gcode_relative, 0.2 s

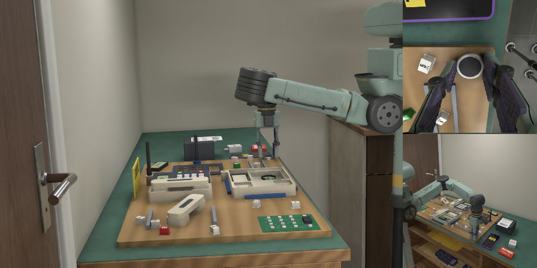R 491 -334 39, 0 0 -100, -100 0 0, 38. Base. Camera 745 1412 436, -1 -98 -18, -100 2 -5

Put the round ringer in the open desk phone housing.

G91 G1 X0.0 Y2.3 Z11.2 A0.0 B0.0 C0.0 S32.1
